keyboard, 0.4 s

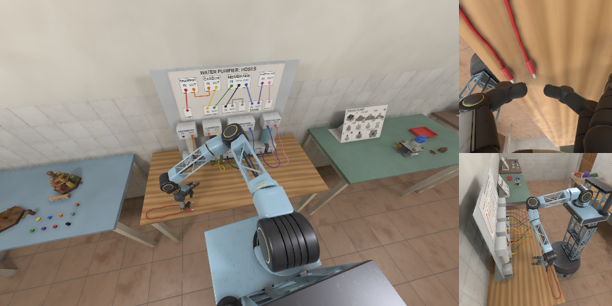R -274 1040 440, 29 96 2, 16 -7 99, 26, tips 0 -26 158, 30 125 157, 0 24 160, -30 125 157. Base. Head -16 50. Camera 1888, 0 77 64, 100 0 0

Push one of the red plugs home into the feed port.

> a3 f2 s1 q1 x1 middle 0 -2 0
